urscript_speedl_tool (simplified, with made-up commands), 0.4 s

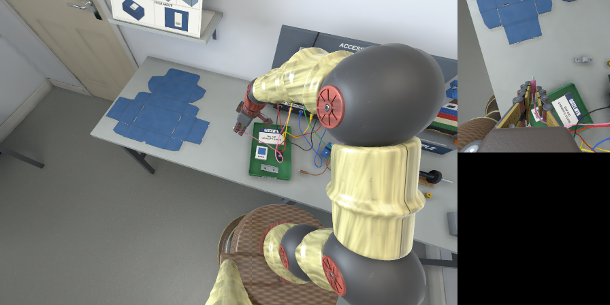R 52 738 463, -17 98 11, 53 0 85, 11. Base. Camera 907, 0 90 43, 100 0 0

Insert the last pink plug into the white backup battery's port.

speedl(in_tool([-0.139, 0.013, -0.250, -0.12, 0.00, 0.62]), a=5)
rq_move(255)
set_base([0.000, 0.000, 0.000])
